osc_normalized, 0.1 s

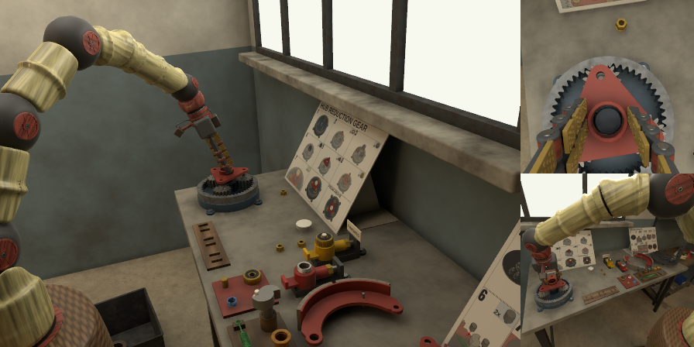R 737 262 921, 30 -17 -94, -49 -87 0, 47. Camera 21 -829 1432, 57 73 -39, 76 -64 -8

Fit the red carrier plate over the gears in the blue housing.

[-0.007, 0.001, -0.006, 0.000, 0.000, 0.000, 0.45]
